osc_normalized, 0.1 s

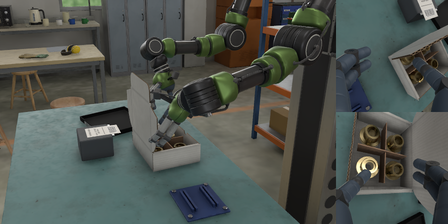R 562 -82 132, 34 60 -72, 86 11 50, 68, tips 0 -43 145, 12 42 147, -12 42 147. L 661 155 166, 34 -54 -77, -54 -78 31, 67, tips 0 43 145, 12 -41 147, -12 -41 147. Base. Camera 977 989 562, -35 -86 -36, -92 38 -1

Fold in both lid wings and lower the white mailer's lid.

[0.027, -0.094, 0.027, 0.080, 0.073, -0.194, -0.09, 0.000, 0.000, 0.000, 0.000, 0.000, 0.000, 0.000, 0.000, 0.000, 0.000, 0.000, 0.000, 0.000, 0.000, 0.000, -0.07, 0.000, 0.000, 0.000, 0.000, 0.000, 0.000, 0.000, 0.000, 0.000, 0.000, 0.000, 0.000]
